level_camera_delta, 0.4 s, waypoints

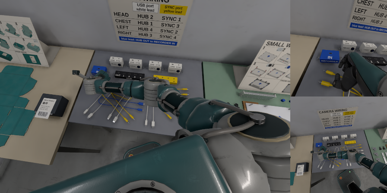R -294 699 435, -40 90 20, 45 0 89, 10, tips 17 28 106, 18 63 107, 6 44 74, -10 40 66, -21 39 60. Base. Head -18 65. Camera 741, 0 91 41, 100 0 0

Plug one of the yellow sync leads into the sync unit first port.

R500500500500500500491t501505499i500497499m501500498r500501499l500500499 B500500500
